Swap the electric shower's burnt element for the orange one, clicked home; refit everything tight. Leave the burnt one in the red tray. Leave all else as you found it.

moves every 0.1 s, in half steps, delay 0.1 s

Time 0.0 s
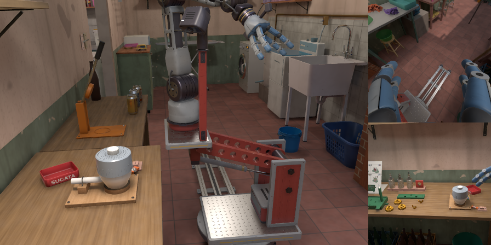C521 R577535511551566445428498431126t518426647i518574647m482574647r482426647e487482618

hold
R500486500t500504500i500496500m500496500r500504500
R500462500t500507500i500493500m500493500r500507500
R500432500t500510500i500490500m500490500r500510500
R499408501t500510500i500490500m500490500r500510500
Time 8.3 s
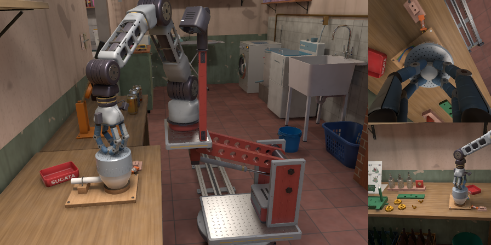C521 R439604473500600500595500469011t521488645i518514645m482512645r482486645e472500550

R500496503500388500500
R500498503500388500500
R499496501501388501500
R499496501501392501500
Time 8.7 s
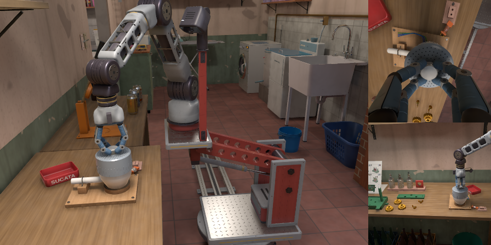C521 R439604473500600500593500536011t521488645i518514645m482512645r482486645e472500550

R499498501500410500500
R497498500500434500500
R497498500500464500500
hold
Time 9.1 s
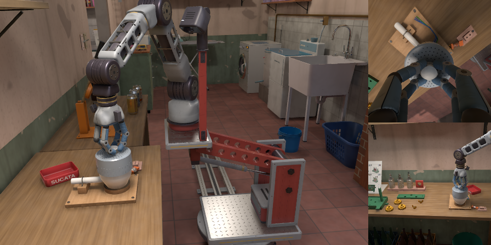C521 R439604473500600500558500582011t521488645i518515645m482512645r482486645e473500550

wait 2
R497496500t498509496i500482493m500486493r500516493
Rt499501499i500493497m500496497r500505497
R497494500t499491501i500506501m500509501r500493501
Rt499488501i500510501m500513501r500489501
R497492500t498488502i500511501m500514502r500488502
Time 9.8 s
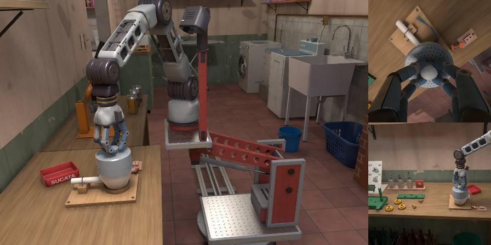C521 R439604473500600500557500582019t521483646i518517646m482515645r482483646e473500550

R500496500500504500500t497494501m500509501
R500498500500522500500t498498500i500503500m500503500r500497500
R500500500500544500500
R500500500500574500500t500501500i500499500m500499500
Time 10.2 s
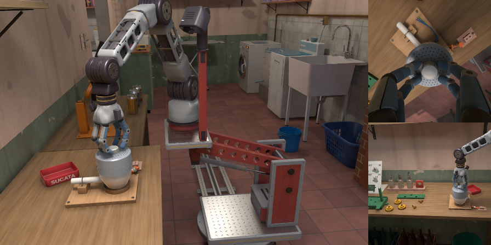C521 R439603473500600500565500576036t518474647i518526647m482526646r482474647e473500551

R501500501500596500500
R501500501500608500500
R500500500500610500500
R499500499500610500500
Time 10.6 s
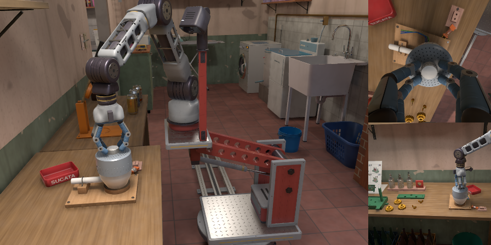C521 R439603473500600500598500518034t518475647i518525647m482525646r482475646e473500551

R500500500500610500500
R500500500500610500500
R500500500500610500500
R500500500500610500500
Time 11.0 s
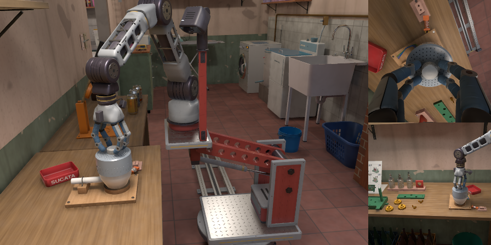C521 R439603473500600500583500444034t518475647i518525647m482525646r482475646e473500551

R500500500500610500500
R500500500500610500500
R500500500500610500500
R500500500500612500500
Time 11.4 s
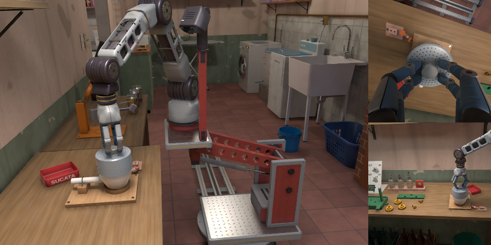C521 R439603473500600500518500402034t518475647i518525647m482525646r482475646e473500551

R500500500500612500500
R500500500500610500500
R500500500500610500500
R500500500500610500500
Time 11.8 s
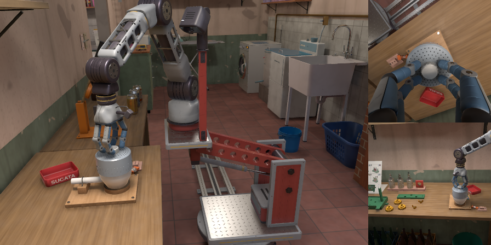C521 R439603473500600500443500418034t518475647i518525647m482525647r482475646e473500551

R500500500500610500500
R500500500500610500500
R500500500500610500500
R500500500500610500500
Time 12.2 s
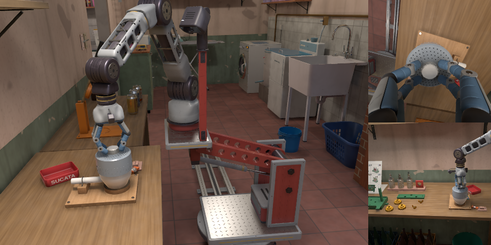C521 R439603473500600500402500482034t518475647i518525647m482525647r482475646e473500550

R500500500500610500500
R500500500500610500500
R500500500500610500500
R500500500500610500500
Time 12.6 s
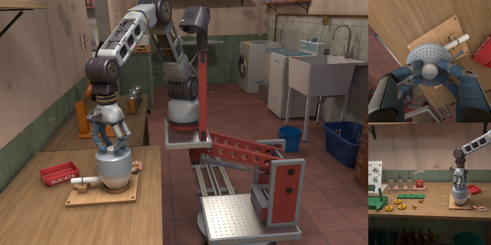C521 R439603473500600500418500557034t518475647i518525647m482525647r482475646e472500551

R500500500501610501500
R500500500501610501500
R500500500500606500500
R501500501500588500500
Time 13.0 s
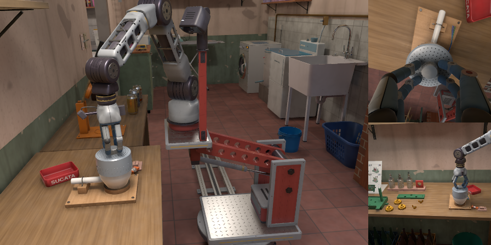C521 R439603473500600500482500598034t518475647i518525647m482525647r482475646e473500551

R500500500500566500500
R500500500500536500500
hold
hold
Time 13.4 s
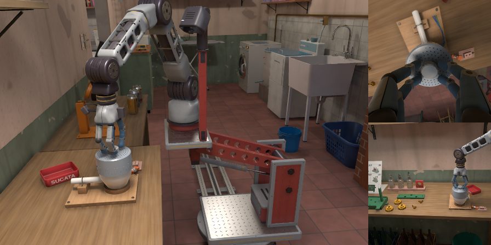C521 R439603473500600500521500598034t518475647i518525647m482525647r482475646e473500551

hold
R500504500t500504500i500496500m500497500r500503500
R500506500t500507500i500493500m500493500r500506500
R500506500t500505500i500490500m500490500r500510500
Rt500505500i500495500m500495500r500504500
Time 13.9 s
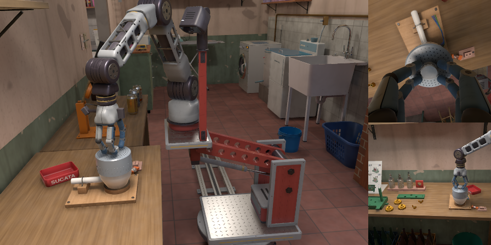C521 R439604473500600500521500598025t518480647i518521647m482521647r482478646e472500550

Rt500505500i500495500m500495500r500505500
Rt500505498i500492497m500493497r500507497
Rt500514494i500478490m500479491r500521491
R500500500500498500500t500519491i500471485m500472486r500527487
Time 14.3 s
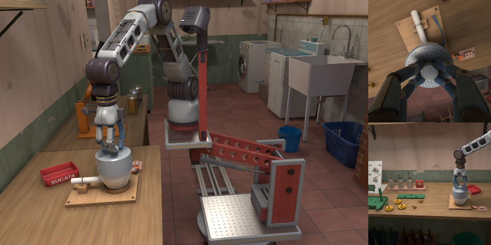C521 R439604473500600500521500598016t518484647i518516647m482516646r482483646e472500550

R500498500500480500500t500516493i500475488m500476489r500524489
R500498500500454500500m500479490
R499496499500424500500t499515493m500479490
R499496499500404500500t499513494i500478490m500483492r500520491
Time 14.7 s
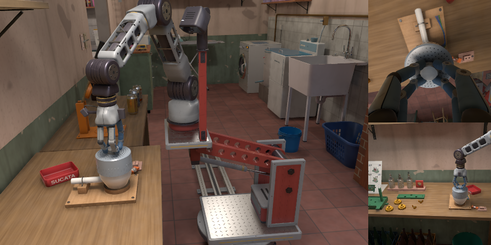C521 R439604473500600500500500600013t520486646i518514646m482512645r482485645e472500550

R499496499500392500500t499512494i500479490r500519492
R500496500499390501500t499514494i500477489m500481491r500521491
R501496499500390500500t499516493i500474487m500478489r500524489
R501496499500390500500t499518491i500472485m500476487r500526487
